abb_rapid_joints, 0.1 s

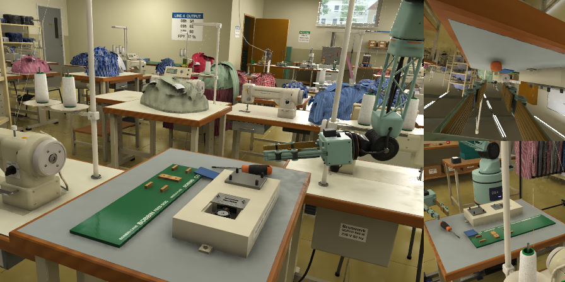R joints 70 59 114 93 79 8, 580 -560 80, 95 25 -18, -26 97 1, 49. Torso joints 153. Base. Camera 377 505 417, 35 -90 -28, -93 -38 5
MoveAbsJ [70.5,58.6,113.9,93.3,79.2,7.9], vmax, fine, tool0;
g_MoveTo 49.3;
Set_torso [152.5];
Set_base [0.0,0.0,0.0];

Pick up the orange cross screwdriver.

MoveAbsJ [70.4,59.3,114.6,95.5,78.7,6.3], vmax, fine, tool0;
Set_base [0.1,0.0,0.0];
